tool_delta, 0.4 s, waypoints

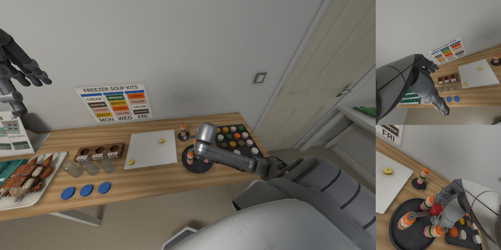R 65 581 446, 0 100 0, 5 0 100, 38, tips 14 23 134, 26 77 135, 7 77 135, -11 45 61. L -308 127 225, 0 100 0, 49 0 -87, 104, tips 9 10 133, 25 -112 135, 6 -113 135, -11 -113 131. Base. Head -29 44. Camera 763, 0 70 71, 100 0 0

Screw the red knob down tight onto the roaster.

R499500501500500429499t500500500i500500500m500500500r500498509 L500501500 B500500500
